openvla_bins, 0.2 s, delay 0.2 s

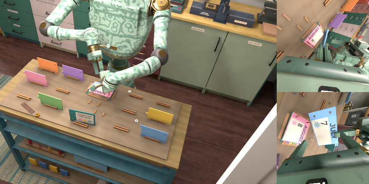R -223 -114 1422, 20 97 17, 40 7 -91, 110. L -202 -54 1374, -37 -1 93, -19 -98 -8, 3. Base. Camera 1166, 10 -69 -72

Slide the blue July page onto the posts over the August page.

128 131 129 128 128 128 255 127 128 128 129 125 127 0 128 128 128
